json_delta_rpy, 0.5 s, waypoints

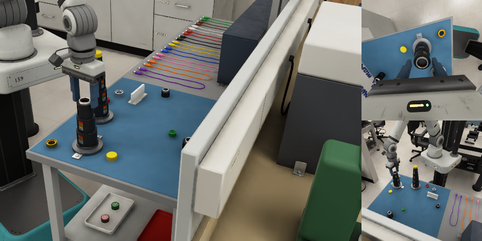R 536 -33 160, 0 -1 -100, -97 -22 0, 54. Base. Camera 1400 -607 732, -56 64 -52, 72 69 6

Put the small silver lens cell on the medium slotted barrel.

{"arm": {"position": {"x": 13.1, "y": 52.4, "z": 31.3}, "rotation": {"roll": 0.1, "pitch": 0.0, "yaw": 18.4}, "grip": 0.40}, "base": {"forward": 0.3, "left": 0.0, "turn_left": 0.0}}
